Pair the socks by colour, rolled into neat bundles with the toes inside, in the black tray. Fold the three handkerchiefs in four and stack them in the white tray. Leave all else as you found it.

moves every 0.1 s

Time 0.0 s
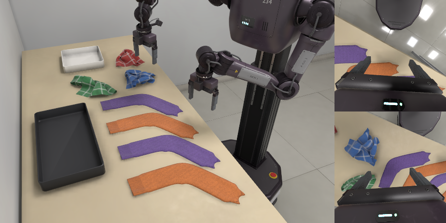C537 R474648559500600500572500431110e499554624 L536672502500600500572500431110e621650503

R502499500 L501499500
B503497500
B510489500
B519479500
B527470500
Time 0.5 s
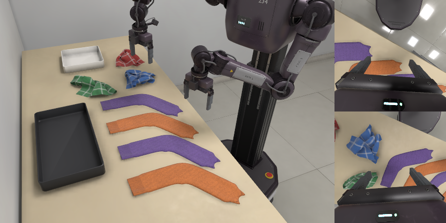C537 R469648559500600500572500431110e493554623 L531672502500600500572500431110e614650503

B534462500
R498501501 B538457500
B540456500
L503499501 B538457500
B535461500
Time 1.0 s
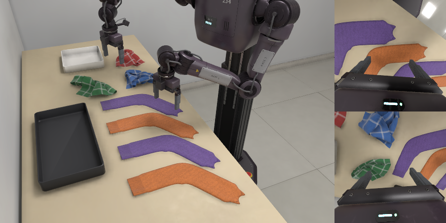C537 R436649560501600500572499431110e463554625 L499672503501600500572500431110e584650504

B530467501
B523475500
B513484500
hold
hold
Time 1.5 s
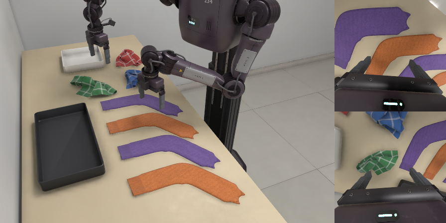C537 R421649560501600500572499431110e447554625 L483672504501600500572500431110e569650504

hold
hold
hold
hold
hold
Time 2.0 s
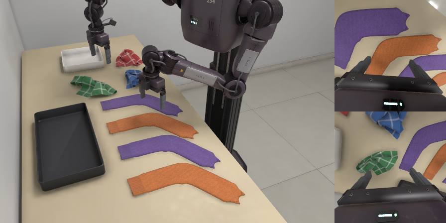C537 R421649560501600500572500431110e447554625 L484672504501600500572500431110e568650504

hold
hold
hold
hold
R500500501
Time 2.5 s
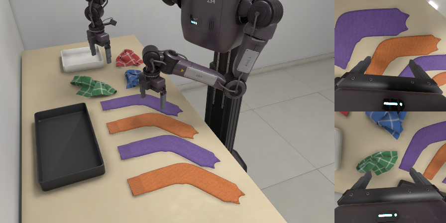C537 R421648560500600500572500431110e447554625 L484672504500600500572500431110e568650504

R500500502500501500500
R501500504499503500500
R501501505499505500500e502503505
R500502507499506500500e502502504
R499503508499507500500e503505507
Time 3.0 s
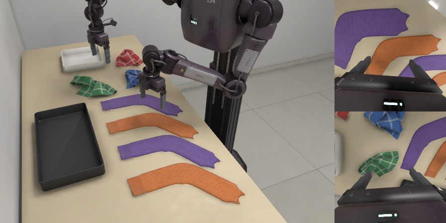C537 R421649563501600499568498426110e448556628 L484672504500600500572500431110e568650504

R499504507498508499500e503508508
R501506507498508499500
R502507507498509499500
R503509506498510498500e503514510
R504510504497510497500e502516507
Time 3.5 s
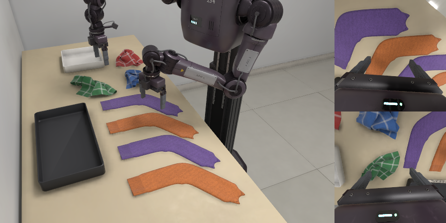C537 R421654566503600494552493415110e450562633 L484672504500600500572500431110e568650504

R506512501497509497500e501519506
R509513498497509497500e501521506
R511514495497508496500e500524505
R511515491497507496500e497527500
R512515487498507495500e495525497
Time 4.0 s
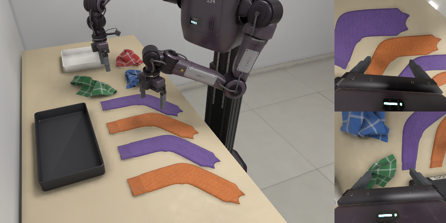C537 R424662564509599488539485409110e450573636 L484672504500600500572500431110e568650504

R514514484498506495500e494523494
R515514482499504496500e493523492 Le499501500
R515512479499503497500e492522489
R515511475499502497500e490520486
R515511477500501497500e489517483
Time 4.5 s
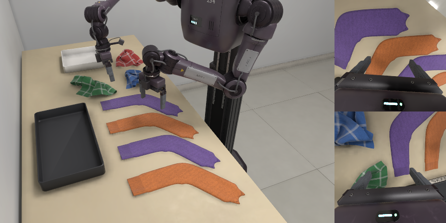C537 R432670552516597484530480407110e446584631 L484672504500600500572500431110e568650504

R512507478e489512482
R511505479501499500500e488507480
R510504480502499501500e488505479
R507503482503499502500e488502478
R505501485503498502500e489499479
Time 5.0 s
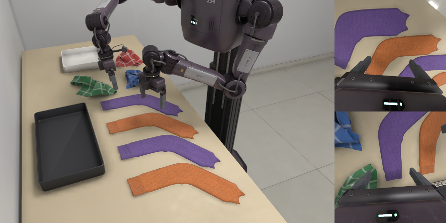C537 R437673542516598488531483407110e440588620 L484672504500600500572500431110e568650504

R503499487503498503500e490496480
R501499489503498504500e491496480
R499498490503498505500e492494482
R498498492503499505500e493493483
R496497495503499505500e494492484
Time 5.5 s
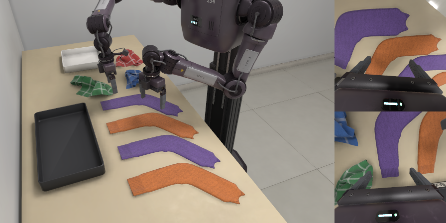C537 R436673535508600495536492407110e436584610 L484672504500600500572500431110e568650504

R495496497503499504500e495492486
R496496497503499504500e496493489
R496497498502499504500e496493488
R497497499502500503500e497493491
R498497499501500502500
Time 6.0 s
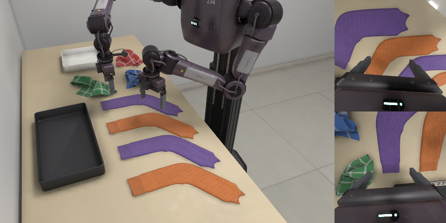C537 R433671534501600500537499407110e434580605 L484672504500600500572500431110e568651504

R499498499501500502500
hold
hold
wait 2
R502498501
R503498501
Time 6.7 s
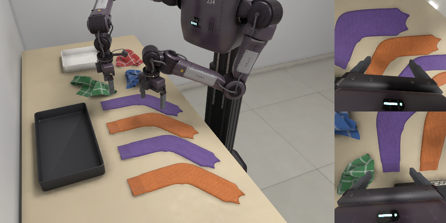C537 R433671534500600500537500407110e433580604 L484672504500600500572500431110e568651504

hold
hold
R501503500500500500494 L503505502500493500494
R501508500500500500488 L505511504500485500488
R502510500 L506514505500483500500
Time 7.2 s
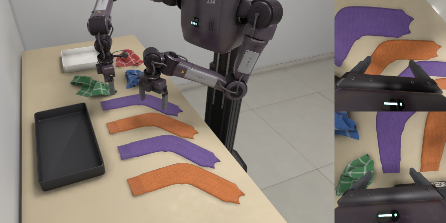C537 R433673534500600500537500407110e433580604 L485675505500600500582500442110e570651504

R502509500500500500482 L506513506500483500482
R502508500 L507512506500483501500
R501508500500500500487 L507511506500483501494
R501508500 L506510505500483500500
R502508500500500500494 L506509505500484500494
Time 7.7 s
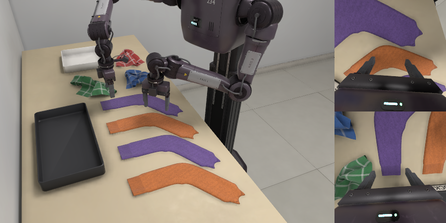C537 R433678534500600500537500407080e433582602 L488682508500600500596500472081e574652502

R501507500 L507508506500484500500
R501506500500500501496 L507507506500483500496
R502506500 L508505507500483501500
R502506500499500500495 L508504508500483501495
R501505500 L509504508500484500500
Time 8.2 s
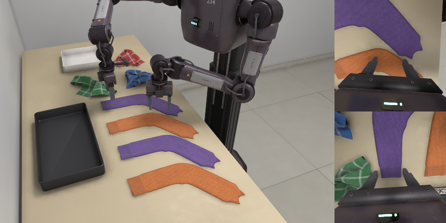C537 R433682534500600500537500407071e433584602 L491685511500600500600500501071e577652500

R501505500500500500496 L509503509500484500496
R501505500 L510503510500483500500
R501504500500500500496 L511503509500483500495
R501504500 L511502510500483500500
R502504500500500500495 L511502510500483500496
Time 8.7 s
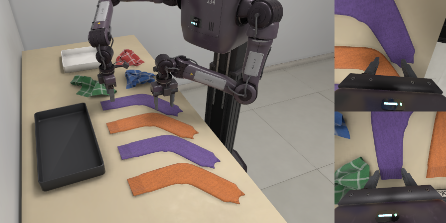C537 R433685534500600500537500407058e433585601 L497687517500600500593500536058e580652497

R502504500 L510502509500483500500
R501504500500500500496 L510502509501484500496
R501504500 L510502509501484500500
R501504500500500501496 L509503508500483500495
R501505500 L507502507500483500500
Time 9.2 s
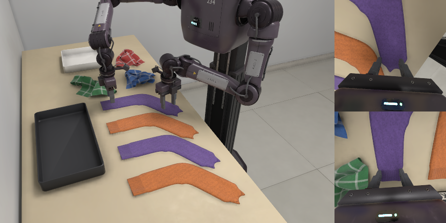C537 R433688534500600500537500407050e433586600 L501689522500600500577500564049e582652495

R501505500500500500495 L506502506500484500496
R501505500e499498495 L505503504500484500500
R502505500e499498495 L503504502500484500500
R501504500e500502497 L502505501500490500500
R501505501 L502506500
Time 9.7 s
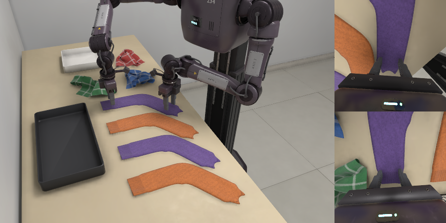C537 R433691534500600500537500407045e433586599 L503691523500600500559500581045e582651494

R501506500 L502506500
R502506500 L501506500
R502503500 L501503500
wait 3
L501500500
hold
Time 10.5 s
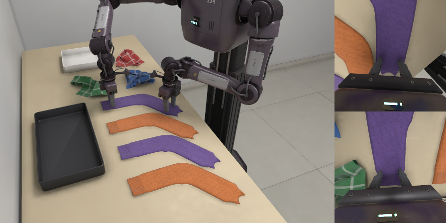C537 R433694534500600500537500407045e433588598 L503694523500600500559500581045e583652495

R501501500 L501501500
R501502500 L501502500
R501502500 L501503500
R501501500
hold
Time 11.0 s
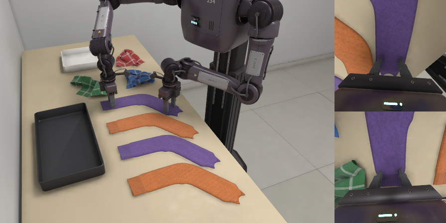C537 R433695534500600500537500407045e433588598 L503695523500600500559500581045e583652496

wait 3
L502500500
L502499501
L502499501
hold
hold
R501500500
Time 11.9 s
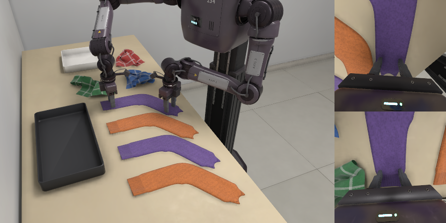C537 R433695534500600500537500407045e433588598 L503695523500600500559500581045e583652496

L501501500
R501501500
L502501500
R501501501
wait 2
L501501500
R501501500500500500496 L501501500500500500496
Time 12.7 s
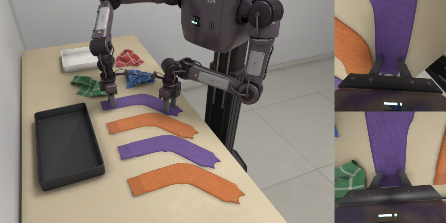C537 R433695534500600500537500407045e433588598 L503695523500600500559500581045e584652496

hold
hold
hold
R501501501500500500506 L501501500500500500496
R502501501500500500506
hold
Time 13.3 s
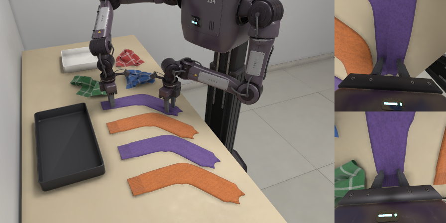C537 R433695534500600500537500407037e433588598 L503695523500600500559500581038e584652496

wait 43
R502501500500500500496 L502501500500500500496
hold
hold
L501501500500500500506
L501501500500500500506
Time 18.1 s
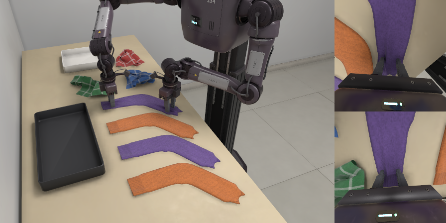C537 R433695534500600500537500407033e433588598 L503695524500600500559500581030e584652496

R501501501500500500496 L501501500500500500506
hold
hold
R501501501501500500496 L502501500500500500496
hold
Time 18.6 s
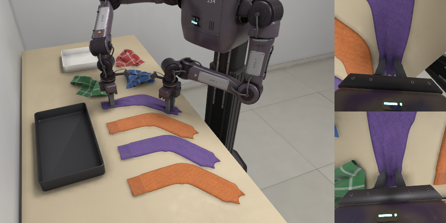C537 R433695534500600500537500407025e433588598 L503695524500600500559500581025e584652496

R502501500500500500496 L501501499500500500496
hold
L502501500
R501501501500500500496 L502501500500500500496
hold
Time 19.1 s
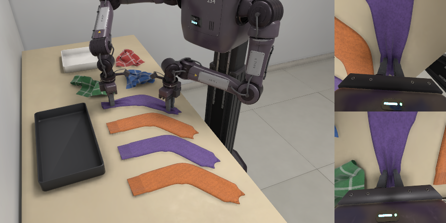C537 R433695534500600500537500407018e433588598 L503695523500600500559500581018e584652496

R502501501500500500496 L501501500500500500497
hold
hold
R501501501501500500496 L502501500499500500496
hold
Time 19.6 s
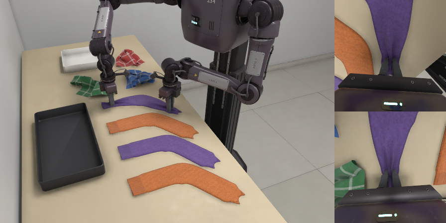C537 R433695534501600500537500407010e433588598 L503695523500600500559500581011e584652496

R501501500500500501497 L501501500500499500497
hold
R502501501500500500500 L502501500500500500500
L502501500500501500497
R501501501500500500497
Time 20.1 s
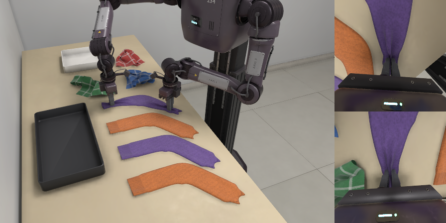C537 R433695534500600500537500407006e433588598 L503695523500600500559500581004e584652496

R501501501500500500506
R502501501500500500506
L501501500
L501501500500499500506
hold
L501501500500500500500
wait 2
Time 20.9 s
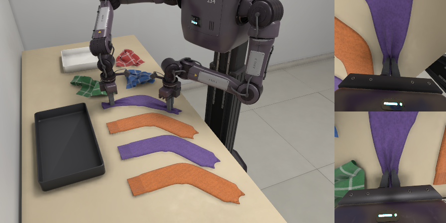C537 R433695534500600499537499407007e433588598 L503695523500600500559500581004e583652496

hold
R501494501 L502493500
R501487500 L502486499
R502483498 L501483499
R503482497 L503483498
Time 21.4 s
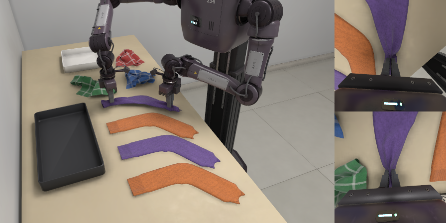C537 R433690533500600499537499407007e433587599 L503689523500600500559500581004e582651493

R504482493 L505483492
R507482486 L507483486
R510484478 L509485479
R512488474e497497472 L512489474
R512494473e498499471 L512494472
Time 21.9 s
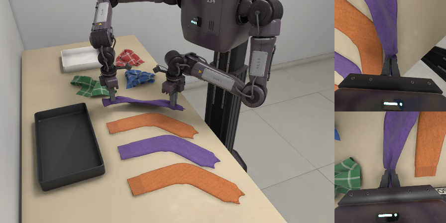C537 R437682523500600500537500407007e432585592 L507682513500600500559500581004e586649487

R512498473e499501471 L512498473e514499493
R512500474 L512500474
R512499472 L513500472
R513499471 L513500470
R514499469 L513500470
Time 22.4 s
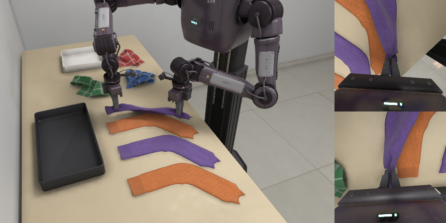C537 R443682509500600500537500407007e432586577 L513682498500600500559500581004e595648484

R514499468 L514499469
R514499468 L515500467
R514499467 L515500466
R515499465e513501462 L515500466
R516499464e516501460 L515499465
